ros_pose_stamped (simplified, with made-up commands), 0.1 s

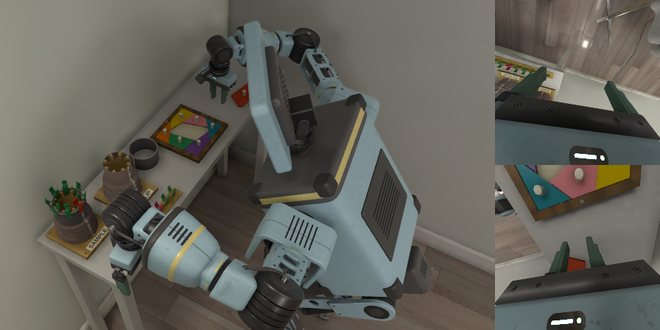R 528 -309 63, 1 0 -100, 98 -18 1, 32. L 370 470 282, 0 0 -100, 0 100 0, 110. Base. Camera 5 883 1267, 20 -61 -77, -93 -37 5
right_pose: {position: {x: 0.5281, y: -0.3089, z: 0.0626}, orientation: {x: 0.767, y: 0.641, z: 0.004, w: 0.004}}
right_gripper: {position: 0.0320}
left_pose: {position: {x: 0.3701, y: 0.4701, z: 0.2817}, orientation: {x: 0.000, y: 1.000, z: -0.001, w: 0.000}}
left_gripper: {position: 0.1100}
base: {forward: 0.0000, left: 0.0000, turn_left: 0.000}

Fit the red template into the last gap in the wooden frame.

right_pose: {position: {x: 0.5047, y: -0.3564, z: 0.0621}, orientation: {x: 0.767, y: 0.641, z: 0.002, w: 0.003}}
left_pose: {position: {x: 0.3701, y: 0.4702, z: 0.2814}, orientation: {x: 0.000, y: 1.000, z: 0.000, w: 0.000}}
base: {forward: -0.0001, left: -0.0002, turn_left: 0.000}
